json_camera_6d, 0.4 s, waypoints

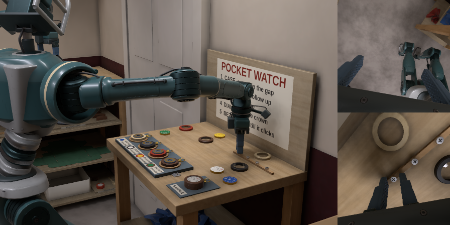R 250 126 1440, 1 96 28, -7 28 -96, 23. L -495 -214 1691, 1 96 29, 70 20 -69, 110. Base. Camera 564, -1 -96 -29
{"right": {"position": [0.250, 0.126, 1.440], "rotation": [0.998, 0.011, -0.066, -0.067, 0.283, -0.957], "gripper": 0.023}, "left": {"position": [-0.495, -0.214, 1.691], "rotation": [0.717, -0.208, 0.665, 0.697, 0.198, -0.689], "gripper": 0.110}, "base": [0.000, 0.000, 0.000]}

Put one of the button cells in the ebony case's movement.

{"right": {"position": [0.249, 0.131, 1.442], "rotation": [0.998, 0.010, -0.065, -0.065, 0.285, -0.956], "gripper": 0.000}, "left": {"position": [-0.494, -0.214, 1.692], "rotation": [0.717, -0.208, 0.665, 0.697, 0.198, -0.689], "gripper": 0.110}, "base": [0.000, 0.000, 0.000]}
